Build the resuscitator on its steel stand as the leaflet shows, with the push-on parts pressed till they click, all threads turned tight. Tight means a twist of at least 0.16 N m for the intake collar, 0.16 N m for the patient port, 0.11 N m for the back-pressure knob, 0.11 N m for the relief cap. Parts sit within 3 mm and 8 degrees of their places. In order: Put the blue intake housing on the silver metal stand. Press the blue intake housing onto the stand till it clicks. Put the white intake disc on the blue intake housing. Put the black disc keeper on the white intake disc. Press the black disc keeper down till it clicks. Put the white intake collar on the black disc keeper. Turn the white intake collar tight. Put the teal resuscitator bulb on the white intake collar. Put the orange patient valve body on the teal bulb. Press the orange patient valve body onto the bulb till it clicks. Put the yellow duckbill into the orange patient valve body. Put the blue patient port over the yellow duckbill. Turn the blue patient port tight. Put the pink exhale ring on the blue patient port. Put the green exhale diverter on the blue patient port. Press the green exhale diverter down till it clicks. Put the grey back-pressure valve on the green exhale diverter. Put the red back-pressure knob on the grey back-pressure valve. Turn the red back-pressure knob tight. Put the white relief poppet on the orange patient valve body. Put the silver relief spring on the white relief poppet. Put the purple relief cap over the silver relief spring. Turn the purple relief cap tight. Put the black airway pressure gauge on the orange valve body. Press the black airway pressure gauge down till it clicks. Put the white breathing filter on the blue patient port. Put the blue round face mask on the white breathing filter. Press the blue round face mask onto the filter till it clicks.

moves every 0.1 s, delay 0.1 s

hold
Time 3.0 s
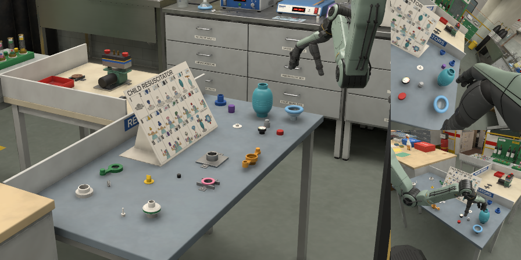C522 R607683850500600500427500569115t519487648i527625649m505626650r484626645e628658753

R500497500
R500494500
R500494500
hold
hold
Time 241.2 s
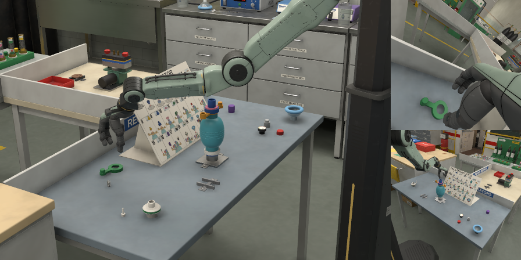C522 R423720754500600500437500578062t520516649i531597650m508597650r487549579e530646733

R500519500e500520500
R500517500e501521500
R500511500e502519500
R501505500e501511500
hold
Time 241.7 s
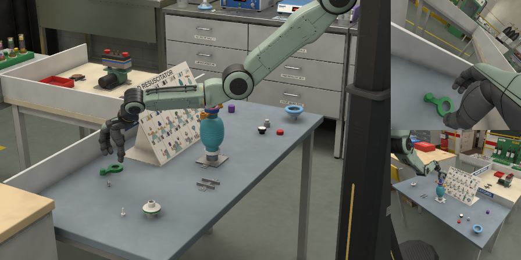C522 R423729754500600500437500578062t520516649i531597650m508597650r487549579e530657733

hold
hold
hold
R500507500
R500513500
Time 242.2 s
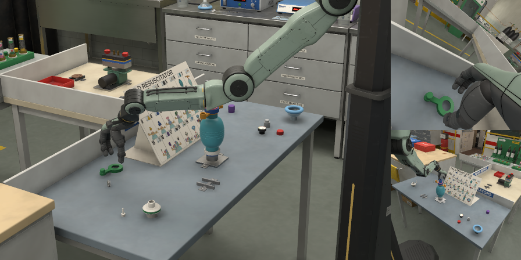C522 R423729754500600500437500578062t520516649i531597650m508597650r487549579e530658733

R501516500
R500515500
R500513500
R500510500
R500508500
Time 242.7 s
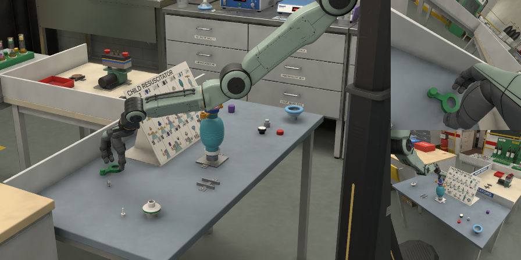C522 R423737754500600500437500578062t520516649i531597650m508597650r487549579e528655733

R500505500
R500502500
hold
hold
Rt500504500i500496500m500496500
Rt500505500i500495500m500494500
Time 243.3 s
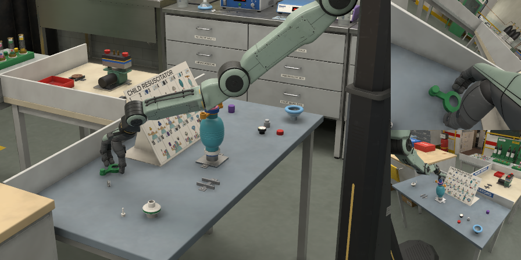C522 R423739754500600500437500578062t520516649i531597650m508597650r487549579e527654733

Ri500495500
Rt500504500i500494500m500494500
Rt500504500i500494500m500494500
Rt500504500i500494500m500494500
Rt499499500i500494500m500499500
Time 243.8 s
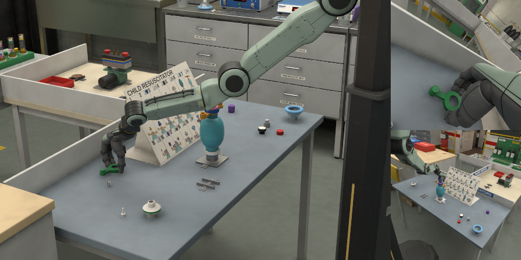C522 R423739754500600500437500578048t520521649i531589650m508589650r487549579e527654733

Rt500504499i500497499m500497499
Rt501514498i499494499m500494498r500500498
Rt502524496i499492498m500490497r500500496
Rt502525495i499490498m499489497
Rt502525494i499488497m499487496r500500497
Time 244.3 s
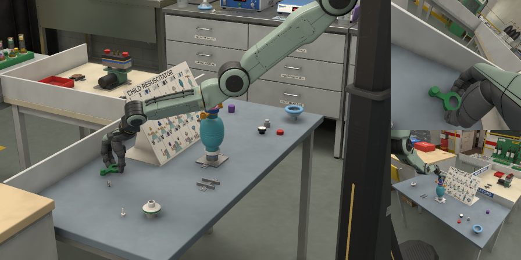C522 R423739754500600500437500578044t520523649i531586650m508587650r487549577e527654733

Ri498487497r500500497
Rr500500497
Rt501524495r500500497
R500499500r500501497
R500495500e500495500
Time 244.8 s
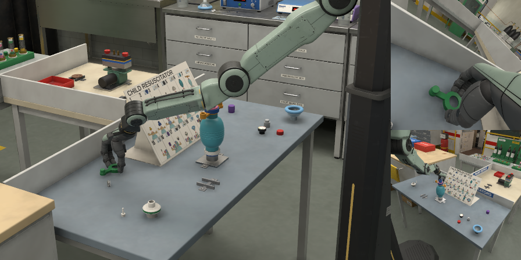C522 R423739754500600500437500578043t520523649i531585650m508587650r487549572e527654733

R500489500r500501497e500488500
R500483500e500482500
R501478500r500501498e502482500
R501474500e504483500
R501475500r499502499e502482500
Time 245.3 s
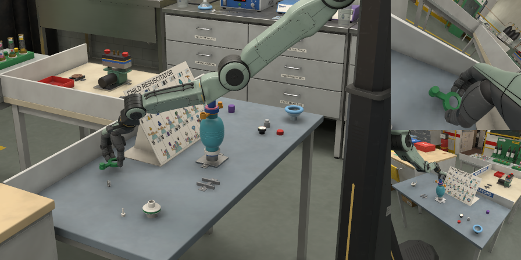C522 R423732754500600500437500578043t520523649i530585650m508586650r487550569e527648733

R500478500e500479500
R500481500e499479500
R500480500e500480500
R500481500e500479500
R500481500e500479500
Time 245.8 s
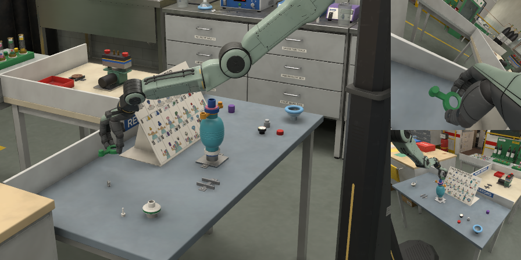C522 R423720754500600500437500578043t520523649i530585650m508586650r486552568e528637733

R500479500e500480500
R500479500e501481500
R501482500e500480500
R501481500e500479500
R500479500e500479500
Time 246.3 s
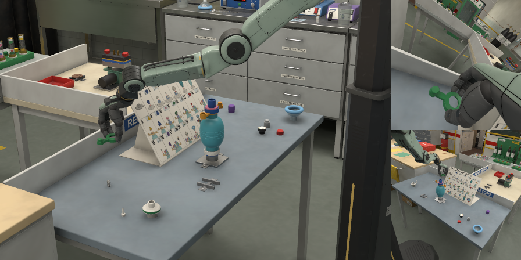C522 R423709754500600500437500578043t520523649i530585650m508586650r486552568e528626733

R500479500e500480500
R500480500e500480500
R500481500e499479500
R500484500e498477500
R500489500e497479500
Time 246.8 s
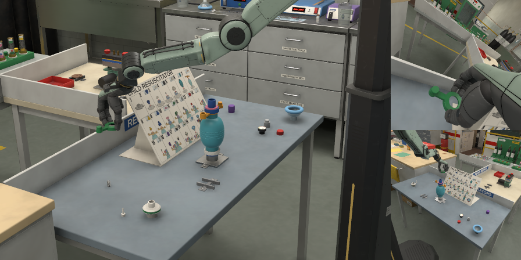C522 R423698754500600500437500578043t520523649i530585650m508586650r486552568e528614733

R500495500e498489501
hold
hold
hold
hold
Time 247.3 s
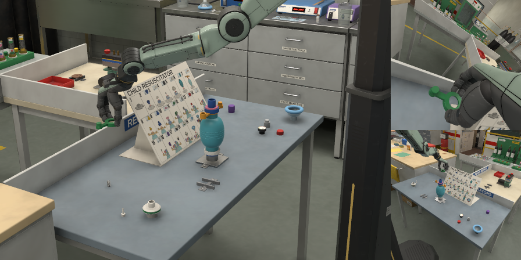C522 R423695754500600500437500578043t520523649i530585650m508586650r486552568e527609733

R502493501500499500500
R504488501500498500500
R508487502500496500500
R513486502500494500500
R518486503500492500500
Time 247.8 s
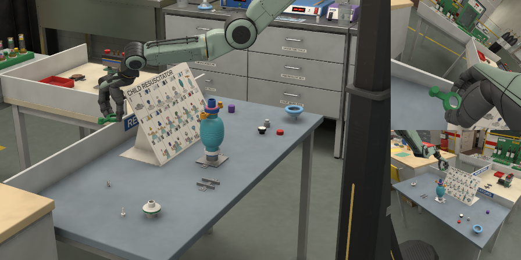C522 R425690755500600500434500575043t520523649i530585650m508586650r486552568e532615733

R521487504500490500500
R523489504500488499500
R527489505500485499500
R531489506500482500500t500525494
R533490506499479500500
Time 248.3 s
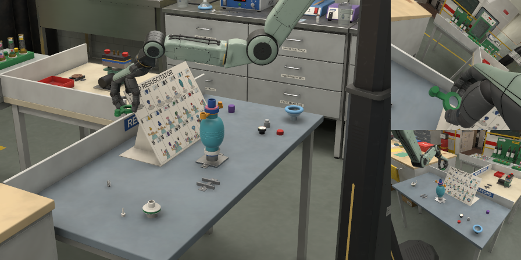C522 R440682757499600501416499554043t520523649i530585650m508586650r486552568e554631737

R534491506499478499500
R534492506500478499500
R533493506500477500500
R533494506499476500500
R533495506499476499500
